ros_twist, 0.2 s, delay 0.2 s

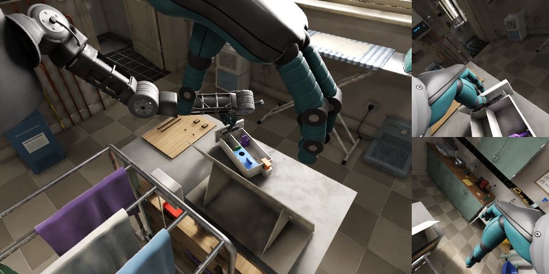R 658 -44 663, 0 0 -100, 100 0 0, 96, tips 15 -12 123, 21 106 124, 4 106 125, -13 107 122. L 462 600 87, -1 3 -100, 78 -63 -2, 4, tips 15 -37 124, 24 -56 125, 4 -57 125, -10 -43 56. Base. Camera 697 -222 806, -29 67 -68, 93 37 -3

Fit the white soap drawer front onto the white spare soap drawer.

right_twist: {linear: {x: 0.000, y: 0.000, z: 0.000}, angular: {x: 0.00, y: 0.00, z: 0.00}}
right_gripper: {position: 0.096}
right_thumb: {thumb_x: 0.000, thumb_y: 0.000, thumb_z: 0.000}
right_index: {index_x: 0.000, index_y: 0.000, index_z: 0.000}
right_middle: {middle_x: 0.000, middle_y: 0.000, middle_z: 0.000}
right_ring: {ring_x: 0.000, ring_y: 0.000, ring_z: 0.000}
left_twist: {linear: {x: 0.001, y: 0.000, z: -0.025}, angular: {x: 0.00, y: 0.00, z: 0.00}}
left_gripper: {position: 0.000}
left_thumb: {thumb_x: 0.000, thumb_y: 0.000, thumb_z: 0.000}
left_index: {index_x: 0.000, index_y: 0.000, index_z: 0.000}
left_middle: {middle_x: 0.000, middle_y: -0.007, middle_z: 0.005}
left_ring: {ring_x: 0.000, ring_y: 0.000, ring_z: 0.000}
cmd_vel: {linear: {x: 0.000, y: 0.000}, angular: {z: 0.00}}
